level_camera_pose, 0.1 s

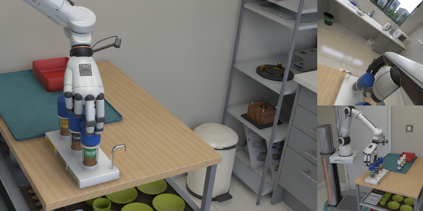R -134 733 1281, 0 100 1, 26 1 -97, 49, tips 22 31 176, 34 101 178, 8 102 177, -14 58 81, -31 59 73. Base. Camera 915, 4 46 89, 100 -8 0
R466683570500600501526501403049t500500500i500500500m500500500r500500500l500500500 B500500500

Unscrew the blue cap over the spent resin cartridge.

R466683570500600500564500423034t501535490i498484497m499483495r500502499l500501499
